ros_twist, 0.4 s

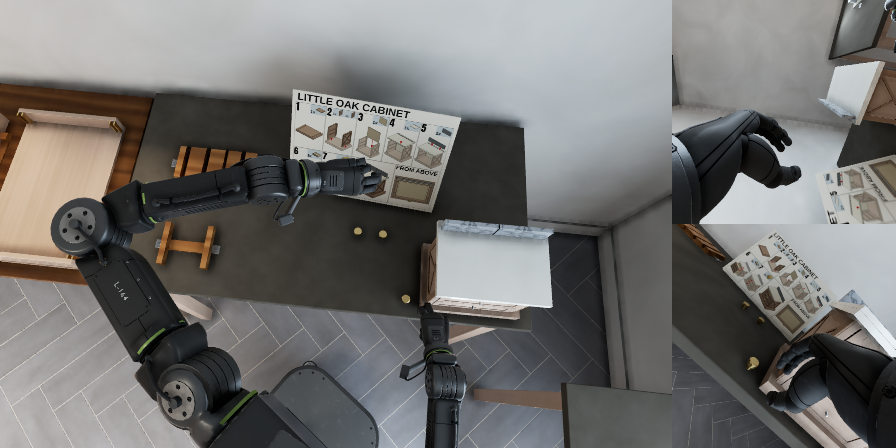R 463 -3 963, 22 18 -96, 72 63 28, 32, tips 13 17 105, 20 61 105, 5 61 105, -8 34 55, -18 33 50. L 519 270 1313, 71 0 -71, -36 86 -35, 28, tips 13 -19 104, 20 -59 105, 5 -60 106, -8 -34 55, -18 -33 50. Base. Camera 208 68 2087, 25 22 -94, 67 -75 1

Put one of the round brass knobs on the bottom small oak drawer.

right_twist: {linear: {x: 0.047, y: 0.140, z: -0.050}, angular: {x: -0.32, y: 0.40, z: 0.05}}
right_gripper: {position: 0.031}
right_thumb: {thumb_x: 0.000, thumb_y: 0.000, thumb_z: 0.000}
right_index: {index_x: 0.000, index_y: 0.000, index_z: 0.000}
right_middle: {middle_x: 0.000, middle_y: 0.000, middle_z: 0.000}
right_ring: {ring_x: 0.000, ring_y: 0.000, ring_z: 0.000}
right_little: {little_x: 0.000, little_y: 0.000, little_z: 0.000}
left_twist: {linear: {x: 0.002, y: 0.001, z: -0.001}, angular: {x: 0.00, y: 0.00, z: 0.00}}
left_gripper: {position: 0.028}
left_thumb: {thumb_x: 0.000, thumb_y: 0.000, thumb_z: 0.000}
left_index: {index_x: 0.000, index_y: 0.000, index_z: 0.000}
left_middle: {middle_x: 0.000, middle_y: 0.000, middle_z: 0.000}
left_ring: {ring_x: 0.000, ring_y: 0.000, ring_z: 0.000}
left_little: {little_x: 0.000, little_y: 0.000, little_z: 0.000}
cmd_vel: {linear: {x: 0.000, y: 0.000}, angular: {z: 0.000}}
